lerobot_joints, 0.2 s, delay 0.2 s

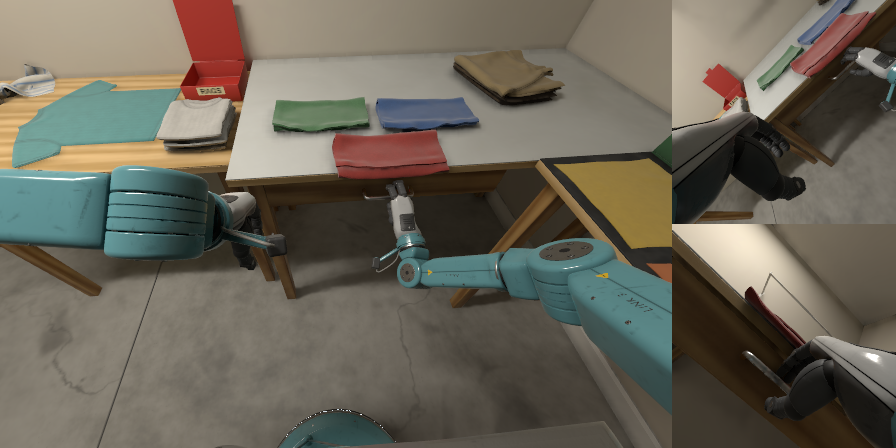R joints 63 25 -112 62 -57 -77 146, 656 -197 761, 91 0 -40, 40 0 91, 34, tips 15 23 125, 21 72 125, 4 72 125. L joints 95 37 -89 138 51 -97 97, 419 107 923, -3 0 -100, -100 0 3, 44, tips 15 -17 124, 21 -76 125, 4 -77 125. Torso joints 241. Base. Head -5 52. Camera 170 -7 1288, 61 -5 -79, -9 -100 0
{"right_j1.pos": 62.9, "right_j2.pos": 24.6, "right_j3.pos": -112.1, "right_j4.pos": 61.5, "right_j5.pos": -57.3, "right_j6.pos": -76.5, "right_j7.pos": 146.1, "right_grip.pos": 35, "right_thumb_x.pos": 15.3, "right_thumb_y.pos": 23.0, "right_thumb_z.pos": 124.7, "right_index_x.pos": 21.3, "right_index_y.pos": 71.8, "right_index_z.pos": 125.4, "right_middle_x.pos": 4.2, "right_middle_y.pos": 72.3, "right_middle_z.pos": 125.1, "left_j1.pos": 95.2, "left_j2.pos": 37.3, "left_j3.pos": -88.9, "left_j4.pos": 137.6, "left_j5.pos": 50.6, "left_j6.pos": -97.3, "left_j7.pos": 97.2, "left_grip.pos": 46, "left_thumb_x.pos": 15.4, "left_thumb_y.pos": -17.3, "left_thumb_z.pos": 124.4, "left_index_x.pos": 20.9, "left_index_y.pos": -76.4, "left_index_z.pos": 125.3, "left_middle_x.pos": 4.3, "left_middle_y.pos": -76.6, "left_middle_z.pos": 125.2, "t1.pos": 241.3, "forward.pos": 0.0, "left.pos": 0.0, "turn_left.pos": 0.0, "pan.pos": -5.1, "tilt.pos": 52.1}

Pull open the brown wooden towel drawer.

{"right_j1.pos": 62.9, "right_j2.pos": 24.6, "right_j3.pos": -112.1, "right_j4.pos": 61.5, "right_j5.pos": -57.3, "right_j6.pos": -76.6, "right_j7.pos": 146.1, "right_grip.pos": 20, "right_thumb_x.pos": 15.3, "right_thumb_y.pos": 30.8, "right_thumb_z.pos": 124.8, "right_index_x.pos": 21.3, "right_index_y.pos": 63.5, "right_index_z.pos": 125.4, "right_middle_x.pos": 4.2, "right_middle_y.pos": 64.0, "right_middle_z.pos": 125.1, "left_j1.pos": 95.2, "left_j2.pos": 37.3, "left_j3.pos": -88.9, "left_j4.pos": 137.6, "left_j5.pos": 50.6, "left_j6.pos": -97.3, "left_j7.pos": 97.2, "left_grip.pos": 46, "left_thumb_x.pos": 15.3, "left_thumb_y.pos": -17.4, "left_thumb_z.pos": 124.4, "left_index_x.pos": 20.9, "left_index_y.pos": -76.4, "left_index_z.pos": 125.3, "left_middle_x.pos": 3.6, "left_middle_y.pos": -77.1, "left_middle_z.pos": 125.2, "t1.pos": 241.3, "forward.pos": 0.2, "left.pos": 0.0, "turn_left.pos": 0.0, "pan.pos": -5.1, "tilt.pos": 52.1}
